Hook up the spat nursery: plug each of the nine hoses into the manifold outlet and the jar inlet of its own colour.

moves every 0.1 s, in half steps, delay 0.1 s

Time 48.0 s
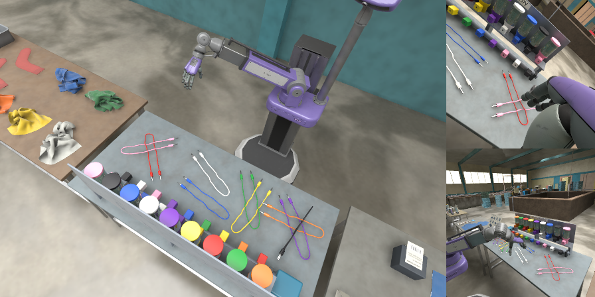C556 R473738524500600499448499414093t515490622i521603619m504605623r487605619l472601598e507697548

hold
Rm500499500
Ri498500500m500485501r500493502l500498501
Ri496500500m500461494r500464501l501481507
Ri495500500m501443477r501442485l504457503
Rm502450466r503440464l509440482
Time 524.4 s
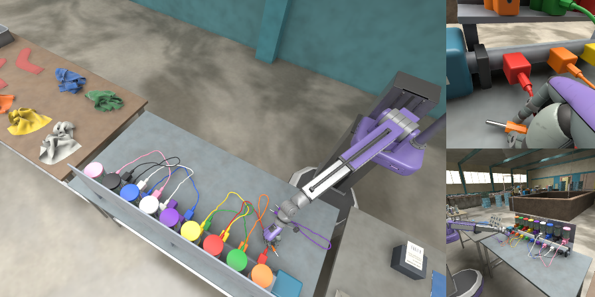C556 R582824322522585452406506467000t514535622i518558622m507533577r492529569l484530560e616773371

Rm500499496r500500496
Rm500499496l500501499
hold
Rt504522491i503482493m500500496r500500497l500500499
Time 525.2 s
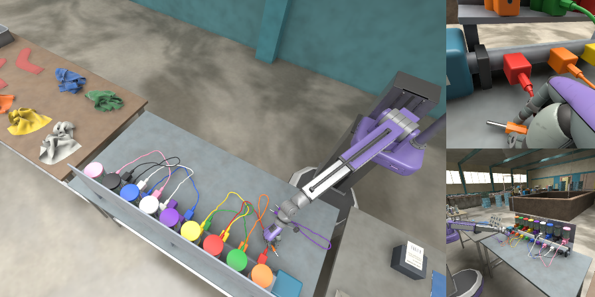C556 R582823322522585452406506467000t513534623i517558621m507533571r492528564l483531556e616773371

R502512500t502513496m500499500r499501499l501500502
Rt502512496i501493498m500500502r499501500l501500503
Rt502512497i501494499m500500502r499500501l501500504
Rm500500503r500500501
Rt501511497i500495499m500500503r500500501l501500504
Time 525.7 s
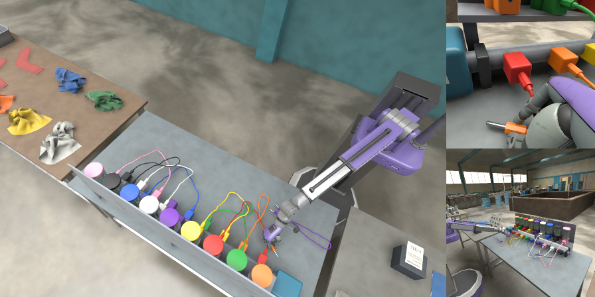C556 R582824322522585453406506467000t514533623i518557621m507533573r492529566l483531558e616774371

Rm500500503r500500501
R502510500t501513496i500492498m500500503r499500502l500501504
Rt503520493i502485495m500500502r499500500l500501502
Rt504528488i504477491m500500499r500500498l501500500
Rt504529487i504475490m500500497r500500496l501500498
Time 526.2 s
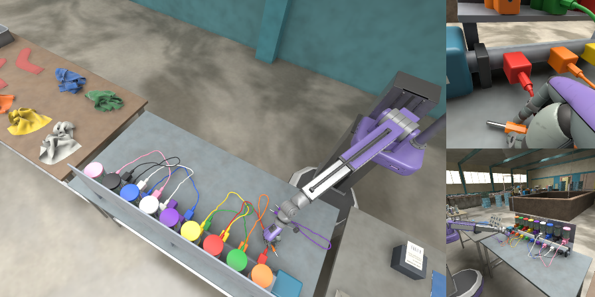C556 R582824322522585453406506467000t515534623i517558622m507533577r492529569l483531561e616774371

Rm500499496l501500497
Rm500500496r500500496
R502512502498500498500m500500496r500500496l501500498
hold
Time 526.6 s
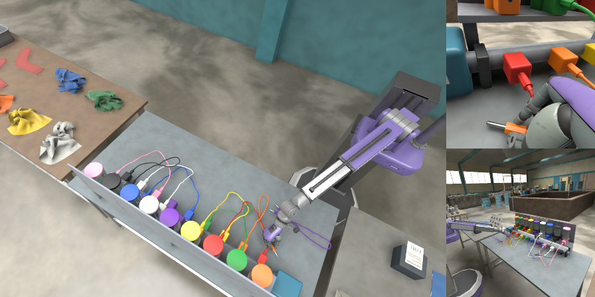C556 R582824321522585453406506467000t514533623i517556621m507533572r492529566l483531558e616773371

Rt504531486i504477490
hold
hold
R502504500t506539479i506468483
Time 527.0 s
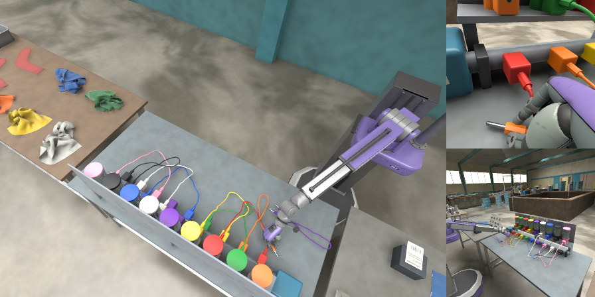C556 R582824322522585452406506467000t514534623i518556621m507533571r492529564l483531557e616774371

R504494502t506541477i506466481
R504478504i506466481
R505462508t509540477
R507450511t508531482i505474484
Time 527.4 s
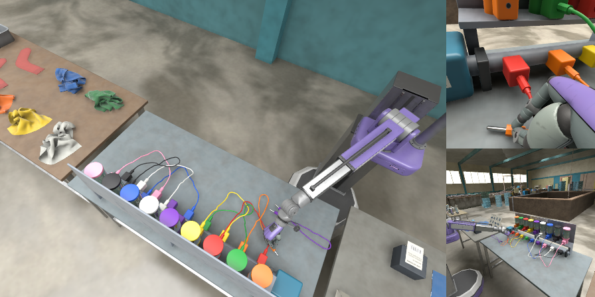C556 R583821322523585452406507467000t510545619i519546618m507533570r492529564l483531557e616772372

R507436513500504500500t510526486i504482487
R505434512500512502500t508522489i503487491
R503454508500512502500t509523487i503487490
Rt506509498i500500501
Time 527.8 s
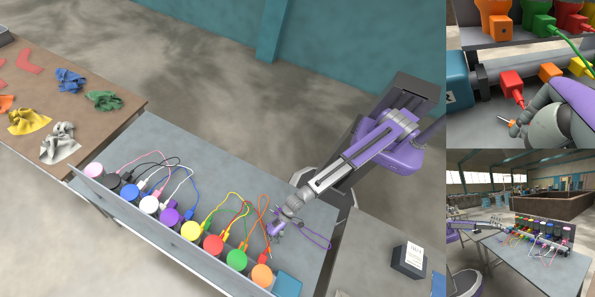C556 R583809324520585451404506472000t511552616i520536613m506533571r492529564l483531557e619762373

R500498500500502500500t506510497i500499499m501499502r499500500l501500503
hold
Rt506504500i500504502m501499498r500500497l500500498
Rt504499502i499509504l500500496
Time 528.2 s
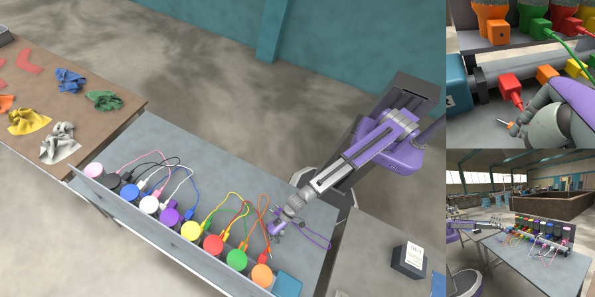C556 R583809324519585451404506474000t511552617i520537613m506534571r492529565l483531558e620760373

Rt503495504i499512506r500500497l500500499
Rt503494504i499513506m501500504r499501504l501500506
Rt503494504i500513506m500501508r499501509l501501510
Ri500513505m500501511r499501510l500501511
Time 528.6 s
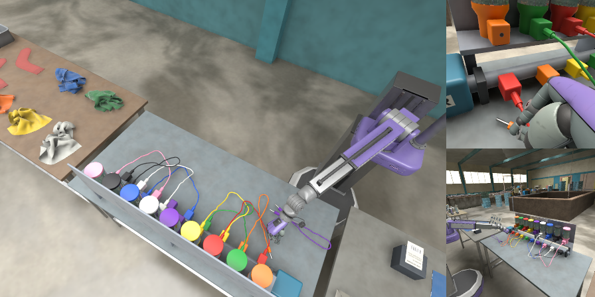C556 R584809324519585451404506473000t509548619i520540615m506534572r492529566l483530558e620760373

Rm500502512r500501508l500501509
Rt503496502i501511504m500502512r500501505l500501506
Rm500502512r500501503l500501504
Rt502496502i501511504
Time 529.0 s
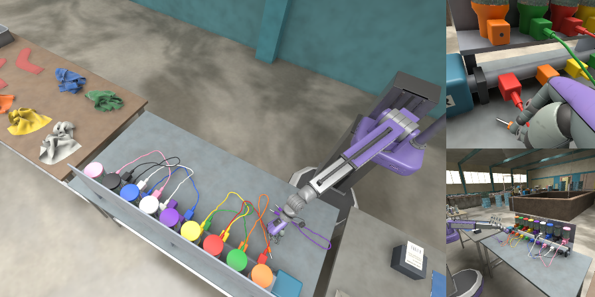C556 R584809324519585451404506473000t509547620i520542616m505535574r492531577l482531568e620760373

Rm501502512l500501502
Rt502500500i502506502m501501511l500501501
R502498502500504500500m500501505r500500499
R502498500500510500500t499501499i501501500m500501504
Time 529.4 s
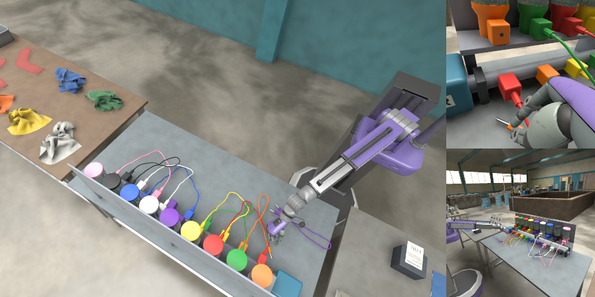C556 R583809324519585451404506474000t512542623i522551619m506536579r491531578l482532570e620760373

R504498500500522500500t498497500i499505502r499500500
R508500501500538502500t499495500i499507502r500500501
R512500501500552502500t499496500i498505501
R514500497498562502500
